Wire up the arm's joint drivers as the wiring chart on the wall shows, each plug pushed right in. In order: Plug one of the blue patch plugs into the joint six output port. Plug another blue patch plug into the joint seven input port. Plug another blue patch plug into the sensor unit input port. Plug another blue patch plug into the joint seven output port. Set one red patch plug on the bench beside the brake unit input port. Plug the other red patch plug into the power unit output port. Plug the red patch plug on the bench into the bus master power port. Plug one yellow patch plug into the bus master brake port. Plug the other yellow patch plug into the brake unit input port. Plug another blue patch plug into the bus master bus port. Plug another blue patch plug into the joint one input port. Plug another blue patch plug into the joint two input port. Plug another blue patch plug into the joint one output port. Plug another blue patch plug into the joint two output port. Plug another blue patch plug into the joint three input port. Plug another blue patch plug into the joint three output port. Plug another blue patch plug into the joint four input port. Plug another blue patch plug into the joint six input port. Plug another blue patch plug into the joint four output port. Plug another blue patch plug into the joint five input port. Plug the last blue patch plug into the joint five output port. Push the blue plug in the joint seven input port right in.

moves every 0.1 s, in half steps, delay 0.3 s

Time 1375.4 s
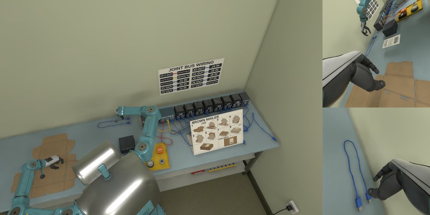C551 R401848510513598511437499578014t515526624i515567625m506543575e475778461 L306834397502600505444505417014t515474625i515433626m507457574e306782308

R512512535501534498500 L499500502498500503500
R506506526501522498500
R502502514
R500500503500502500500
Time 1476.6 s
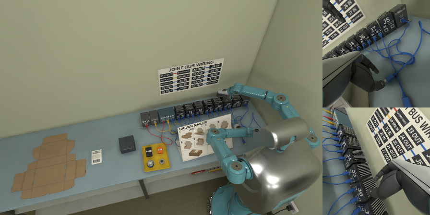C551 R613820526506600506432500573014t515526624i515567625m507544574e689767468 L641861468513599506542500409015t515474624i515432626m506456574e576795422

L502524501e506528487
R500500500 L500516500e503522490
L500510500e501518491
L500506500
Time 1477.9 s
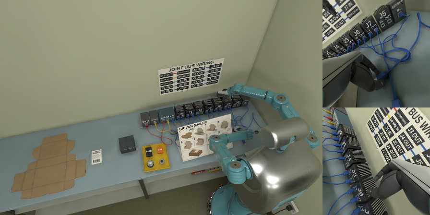C551 R613820526506600506432500573014t515526624i515567625m507544574e689767468 L644870469513599506543500410011t516472624i515436626m506456574e581808417

Lt500496500i500505500
Lt500499500
Lt500494498i501507497m500500499
Lt501488496i502514495m500500497
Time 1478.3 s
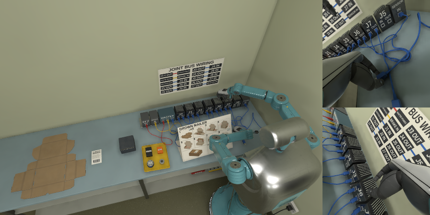C551 R613820526506600506432500573014t515526624i515567625m507544574e689767468 L644870469513599506543500410005t515469624i516441626m506456574e581808417

Lt502482493i503518492
R500494500 L500496500t502482494i503517493m500500497
R500488500 L500488500i503517493m500500497e498506496
R498480499 L500478503500502500500m500500497e496512492
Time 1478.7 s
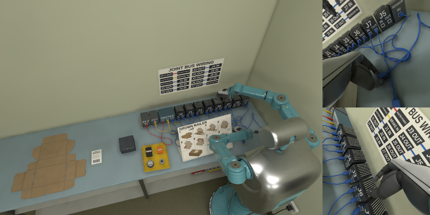C551 R613820526506600506432500573014t515526624i515567625m507544574e689767468 L644869469513599506543500410003t515468624i516444625m506456572e581808417

R498472496500496500500 L502470504499504502500m500500497e496512492
R495462494500488500500 L504456512499512502500e497500500
R494454491500482500500 L505442523499520504500m500500497
R490448486500474500500 L509430536499528509500
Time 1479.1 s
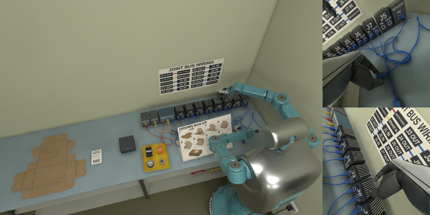C551 R613817526506600506431500573014t515526624i515567625m507544574e689766468 L644866469513599506542500409002t515467624i516444625m506456569e580809417

R486444482500466500500 L512422545497536510500e500434532
R485444480498460499500 L513418551497542510500m500500497e501424533
R483446478498458499500 L515418552497544510500
R485452480500462500500 L513426548499540509500
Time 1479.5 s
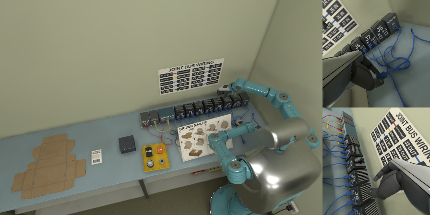C551 R611807523505600507421500561014t515526624i515567625m507544574e689762468 L645853475509600503527500404002t515467624i516444625m506456566e580805419

R487460484500468500500 L509438539501532508500
R491470489500478500500 L508456527503524507500e507460510
R494482491500486500500 L505472518500516503500e504466508
R498492496 L501486508
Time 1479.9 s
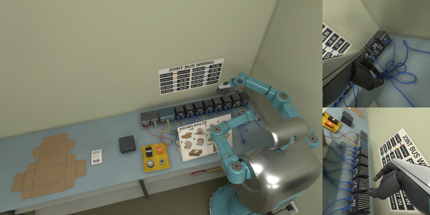C551 R607796519503600508407500536014t515526624i515567625m507544574e686760467 L648837486502600500497500400002t515467624i516444625m506456564e581791424

R498498499500498500500 L500496503500502500500
hold
R500500500
hold
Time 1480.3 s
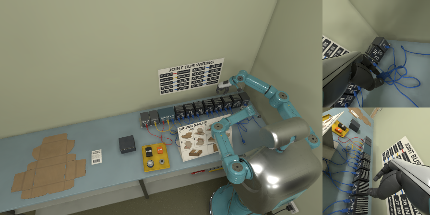C551 R606792518502600508404500527014t515526624i515567625m507544574e684758466 L648831489500600500487500401002t515467624i516444625m506456564e582784426

hold
hold
hold
hold
